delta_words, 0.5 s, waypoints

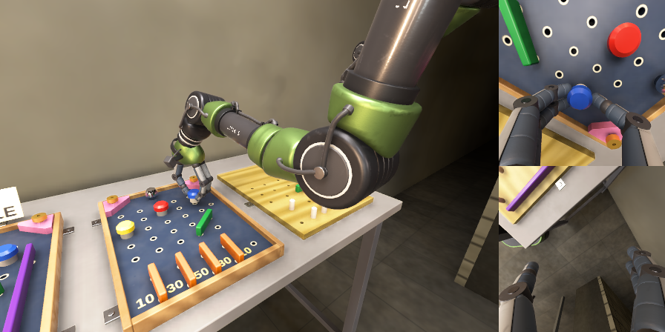R 420 151 837, 0 100 0, -5 0 100, 126, tips 0 -75 146, 12 74 147, -12 74 147. L -154 299 572, 4 100 -1, -91 4 42, 27, tips 0 21 144, 12 -23 147, -12 -23 147. Base. Camera 336, 0 36 93, 100 0 0

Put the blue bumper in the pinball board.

R right 0 L right 1 down 12 close 15t500482494i500519493m500519493 B500500500
